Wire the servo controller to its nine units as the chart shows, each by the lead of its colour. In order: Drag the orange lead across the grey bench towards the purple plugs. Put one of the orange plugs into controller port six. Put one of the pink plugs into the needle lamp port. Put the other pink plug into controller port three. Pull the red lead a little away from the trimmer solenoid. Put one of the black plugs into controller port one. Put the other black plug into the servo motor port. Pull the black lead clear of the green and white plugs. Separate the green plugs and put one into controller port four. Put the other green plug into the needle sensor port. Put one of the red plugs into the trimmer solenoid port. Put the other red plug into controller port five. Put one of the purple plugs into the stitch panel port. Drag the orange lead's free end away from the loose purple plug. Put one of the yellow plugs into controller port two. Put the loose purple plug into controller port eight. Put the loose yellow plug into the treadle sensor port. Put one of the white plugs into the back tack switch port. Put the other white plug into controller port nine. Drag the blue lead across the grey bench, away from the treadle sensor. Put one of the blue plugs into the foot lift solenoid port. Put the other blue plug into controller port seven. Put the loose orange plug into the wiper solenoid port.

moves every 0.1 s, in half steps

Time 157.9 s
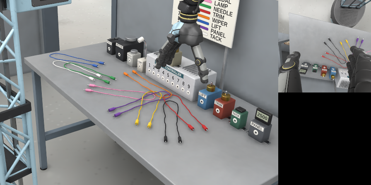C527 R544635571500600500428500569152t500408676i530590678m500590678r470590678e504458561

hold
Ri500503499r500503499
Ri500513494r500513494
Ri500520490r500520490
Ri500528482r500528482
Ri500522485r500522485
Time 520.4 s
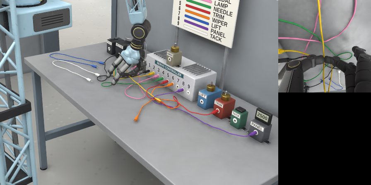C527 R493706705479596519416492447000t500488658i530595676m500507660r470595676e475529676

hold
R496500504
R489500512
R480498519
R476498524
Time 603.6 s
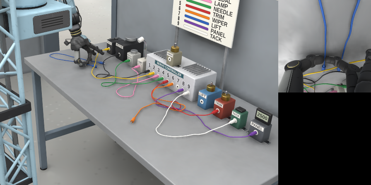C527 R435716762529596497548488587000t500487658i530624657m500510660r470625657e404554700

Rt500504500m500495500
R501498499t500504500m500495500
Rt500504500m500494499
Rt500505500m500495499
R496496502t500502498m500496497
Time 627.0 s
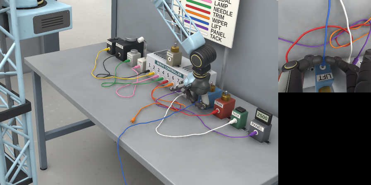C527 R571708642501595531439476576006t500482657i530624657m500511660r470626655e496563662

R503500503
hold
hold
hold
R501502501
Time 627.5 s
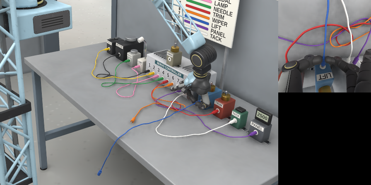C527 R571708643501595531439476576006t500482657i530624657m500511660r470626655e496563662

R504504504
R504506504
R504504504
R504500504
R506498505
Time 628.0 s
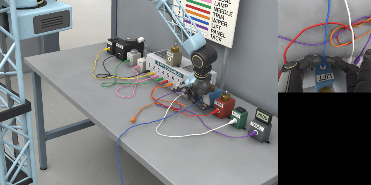C527 R572709643501595531439476576006t500482657i530624657m500511660r470626655e496565661

R506498505
R507498507500498500500
R509496511500496500500
R511496512500496500500
R512496514500496500500
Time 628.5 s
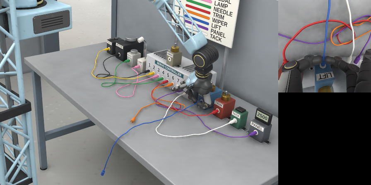C527 R573709644500595531438476575006t500482657i530624657m500510660r470626655e496565661

R514498515501496499500
hold
R508498510
Rm500486492
hold
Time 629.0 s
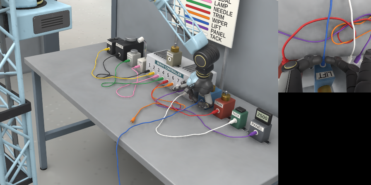C527 R574709645500595531437476574006t500481657i530624657m500510660r470626655e497565660

Ri500502498r500499501
Rm500485491r500498502
Rt500512493r500497503
Rm500488493r500496504
hold
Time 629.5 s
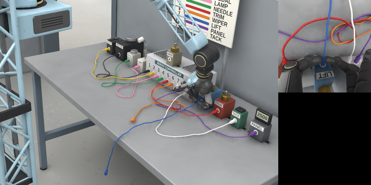C527 R574709645500595531437476574006t500481657i530624657m500510660r470625657e497565660

hold
hold
hold
hold
hold
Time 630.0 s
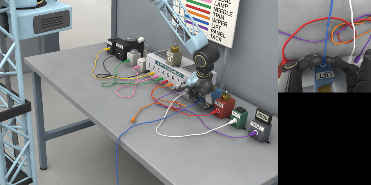C527 R574709645500595531437476573006t500482657i530624657m500511660r470624658e497565660

hold
hold
hold
hold
hold
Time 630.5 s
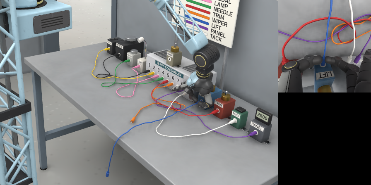C527 R574709645500595531436476573006t500482657i530624657m500511660r470624658e497565660

hold
hold
hold
hold
hold
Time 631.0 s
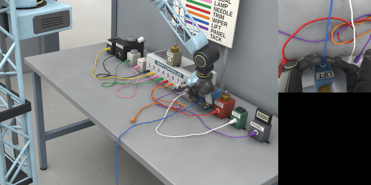C527 R574709645500595531436476573006t500482657i530624657m500511660r470624658e497565660

hold
hold
hold
hold
hold
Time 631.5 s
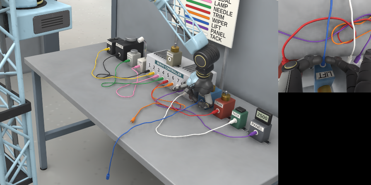C527 R574709645500595531436476573006t500482657i530624657m500511660r470624658e497565660

hold
hold
hold
hold
hold
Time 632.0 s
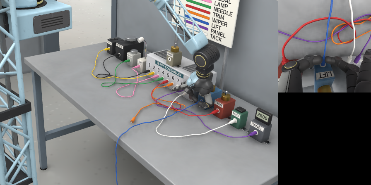C527 R574709645500595531436476573006t500482657i530624657m500511660r470624658e497565660

hold
hold
hold
hold
hold
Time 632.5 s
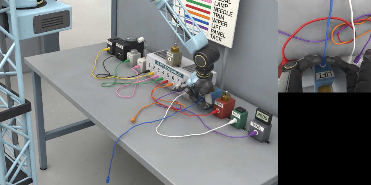C527 R574709645500595531436476573006t500482657i530624657m500511660r470624658e497565660

hold
hold
hold
hold
hold
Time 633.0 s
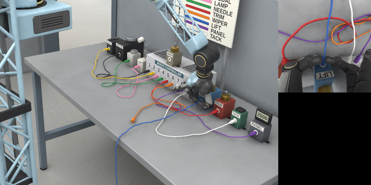C527 R574709645500595531436476573006t500482657i530624657m500511660r470624658e497565660

hold
hold
hold
hold
hold
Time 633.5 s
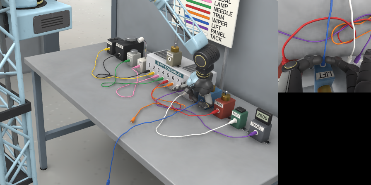C527 R574709645500595531436476573006t500482657i530624657m500511660r470624658e497565660

hold
hold
hold
hold
hold
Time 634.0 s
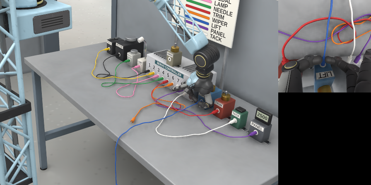C527 R574709645500595531436476573006t500482657i530624657m500511660r470624658e497565660

hold
hold
hold
hold
hold
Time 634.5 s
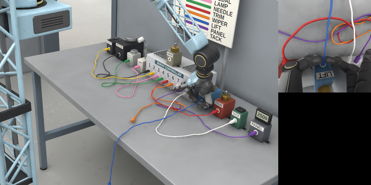C527 R574709645500595531436476573006t500482657i530624657m500511660r470624658e497565660

hold
hold
hold
hold
hold
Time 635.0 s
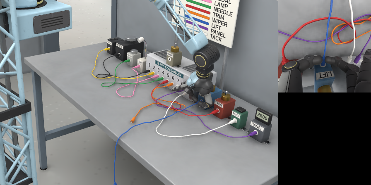C527 R574709645500595531436476573006t500482657i530624657m500511660r470624658e497565660

hold
hold
hold
hold
hold
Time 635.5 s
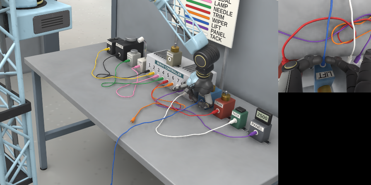C527 R574709645500595531436476573006t500482657i530624657m500511660r470624658e497565660

hold
hold
hold
hold
hold
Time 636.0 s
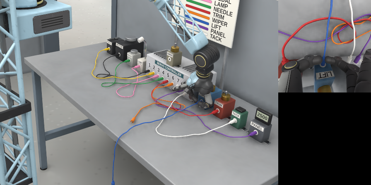C527 R574709645500595531436476573006t500482657i530624657m500511660r470624658e497565660

hold
hold
hold
hold
hold
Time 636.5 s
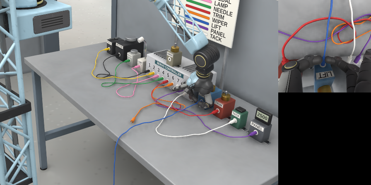C527 R574709645500595531436476573006t500482657i530624657m500511660r470624658e497565660

hold
hold
hold
hold
hold
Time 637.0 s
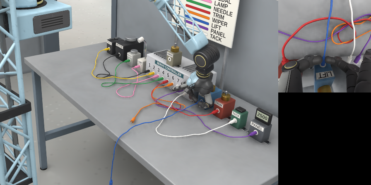C527 R574709645500595531436476573006t500482657i530624657m500511660r470624658e497565660

hold
hold
hold
hold
hold
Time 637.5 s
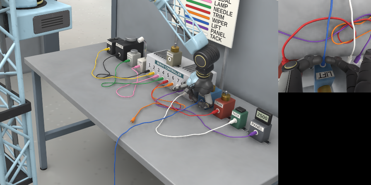C527 R574709645500595531436476573006t500482657i530624657m500511660r470624658e497565660

hold
hold
hold
R503498505t500511494m500489494r500503497
R501498501t500505497i500501499m500495497r500501499
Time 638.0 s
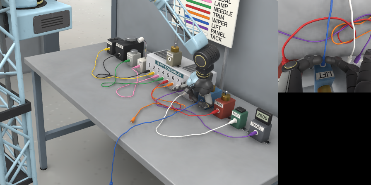C527 R574709645500595532436476573006t500482657i530624657m500511660r470624658e497565660

R500498500t500499500i500501500m500499500r500499500
R499496499m500501500r500498502
R493484496t500499500r500501500
R485466489t500499500i500499501m500501500r500499501
R469442478t500498500i500497503m500502500r500500501
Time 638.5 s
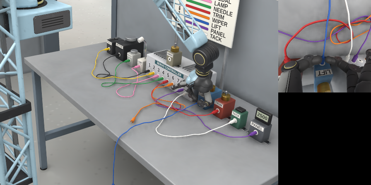C527 R573706644500595532436476573008t500480657i530624657m500512660r470624658e496562662

R453430463t500496500i500499501m500507500
R432440447497504500500t500497500i500501499r500503498e474436523
R416460435497510500500t500499500e470448524
R406480429497516497500e473462521
R404490424497518495500i500501499e481476515
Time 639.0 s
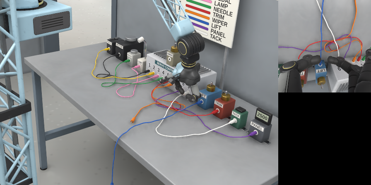C527 R555693630505595530441478578018t500478657i530624657m500519660r470624658e490547667

R401500422496520496500t500501501r500501499e481488515
R402502423496520496500e484496515
R401506425496520496500e486510512
R404504427496520496500r500502498e488510513
R404510424493522496500e489528509
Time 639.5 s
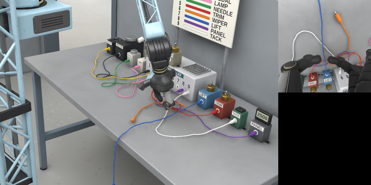C527 R529693611515596525455484588017t500479658i530624657m500519660r470623659e486547670

R405508426494522495500e495532506
R403512426496520496500e499544504
R407514427496520496500
R417524436494518497500
R436528451494514497500
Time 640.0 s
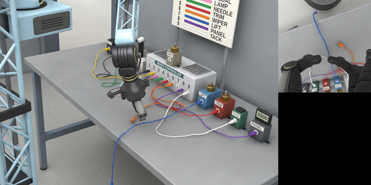C527 R505696592523596517472490595017t500479658i530625657m500519660r470623659e486558671

R462532471
R487530488
R499520499
hold
hold
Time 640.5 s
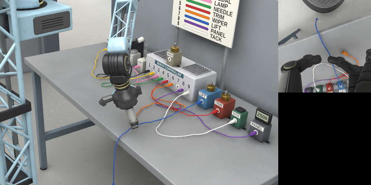C527 R500702588524596515475491596017t500479658i530625657m500519660r470623659e487566670

hold
hold
R497508500501490501500e495520503
R494518500504478501500
R490528502504468501500
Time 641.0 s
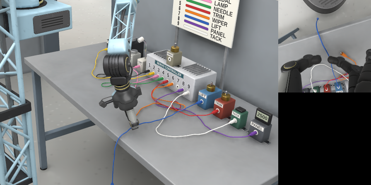C527 R500704588522596518468490594017t500479658i530625657m500519660r470623659e486570670

R490536502506462503500
R492542503506468503500
R496544502504480501500
R497536500
R499524501
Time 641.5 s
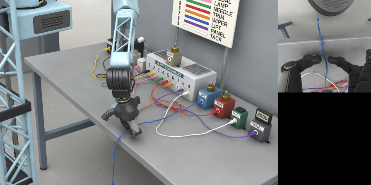C527 R498714589516595526448486584017t500479658i530625657m500519660r470623659e486584668

R497512500500498500500
R500504500
R500502500500500500500
hold
hold
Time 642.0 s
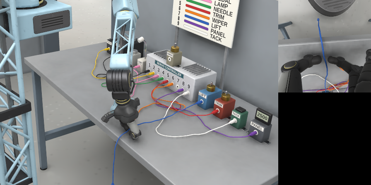C527 R498715589516595525447486584016t500480657i530625657m500519660r470623659e485585668

R499502501t500501501m500498500r500502498
R500504503t500504501m500495500
hold
R500502503m500495500
Rt500503501m500495500
